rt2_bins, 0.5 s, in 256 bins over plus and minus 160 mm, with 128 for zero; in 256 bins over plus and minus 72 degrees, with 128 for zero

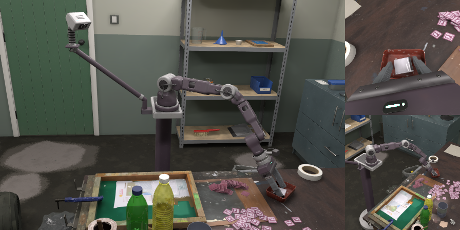R 560 475 16, 35 52 -78, 83 -56 0, 67. Camera 1698 -178 852, -92 12 -38, 12 99 4

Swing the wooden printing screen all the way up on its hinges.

0 120 108 171 120 128 138 88
